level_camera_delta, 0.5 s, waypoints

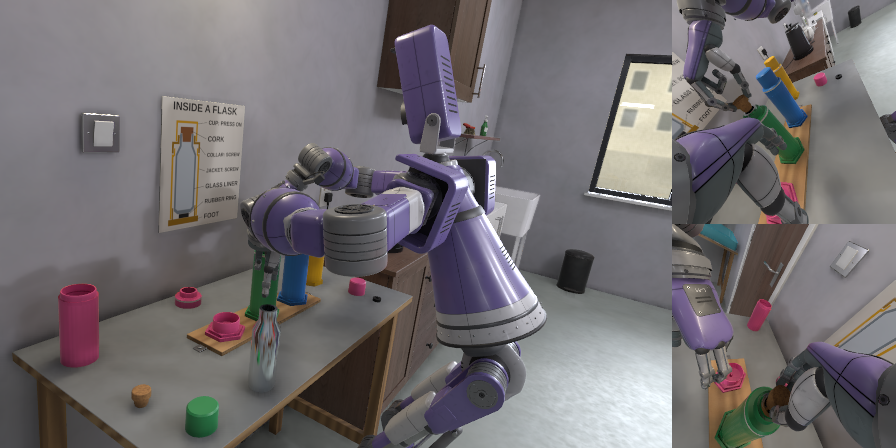R -135 318 1099, 1 100 0, -97 1 -24, 25, tips 16 27 124, 24 67 125, 6 66 125, -10 43 56. L -110 399 945, 0 100 0, 3 0 -100, 85, tips 15 3 124, 24 -97 126, 6 -97 126, -10 -40 66. Base. Camera 571, 3 24 97, 99 -13 0

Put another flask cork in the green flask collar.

R500519500500500500485t502528490i498486496m500487495r500500500 Lt500501500i500499500m500500500r500500500
